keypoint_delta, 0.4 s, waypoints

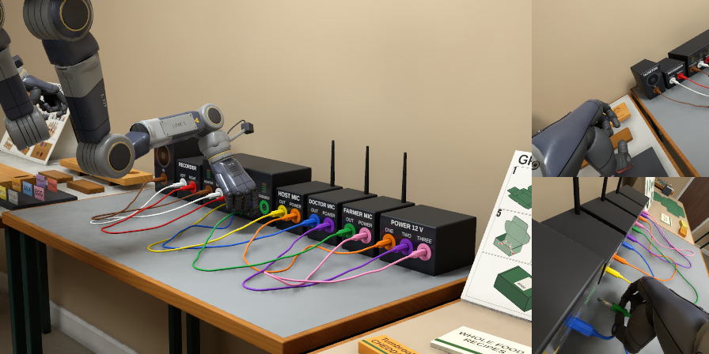R -53 468 1859, 3 96 28, 62 20 -76, 0, tips 18 36 106, 19 57 108, 7 45 63, -10 43 56, -22 42 51. L -587 294 2236, 23 97 -6, -78 15 -61, 12, tips 17 -27 106, 17 -66 108, 6 -43 74, -10 -40 66, -22 -39 59. Base. Camera 504, 0 20 98, 100 0 0

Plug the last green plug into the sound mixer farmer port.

R509501508504502496498500503t503523484i505476481m500500500r500500500l501500500 L499500500497500496504499502t500500500i500500500m500500500r500500500l501500499 B500500500
